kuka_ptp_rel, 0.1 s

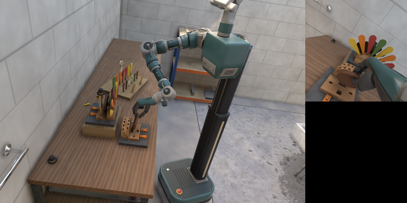R joints 73 17 -117 107 16 -95 134, 502 16 144, 31 1 -95, 88 -39 29, 6, tips 15 36 124, 23 57 126, 6 58 125, -10 43 56, -22 41 51. Torso joints 863. Base. Camera 907 1035 960, -36 -76 -54, -93 35 13

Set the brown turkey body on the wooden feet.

PTP_REL {A1 -0.17, A2 -0.20, A3 0.07, A4 -0.32, A5 0.31, A6 -0.49, A7 -0.09}
GRIP(0.0)
